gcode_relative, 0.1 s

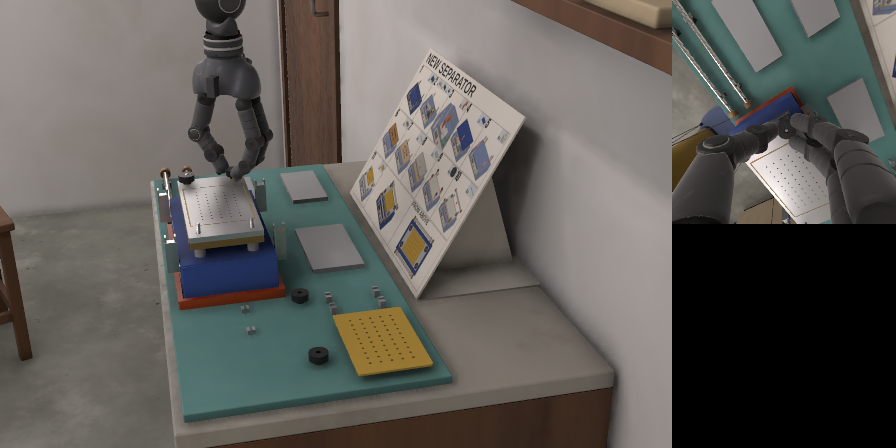R 649 123 136, 0 0 -100, 85 -53 0, 13, tips 0 -18 176, 15 18 178, -15 17 178. Base. Camera 577 -1286 650, 15 90 -41, 98 -18 -2

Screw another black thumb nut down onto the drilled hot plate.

G91 G1 X0.6 Y0.3 Z0.5 A0.0 B0.2 C-11.0 S0.0
M100 (thumb) 0.0 1.6 -0.8
M100 (index) 0.0 -1.6 -0.8
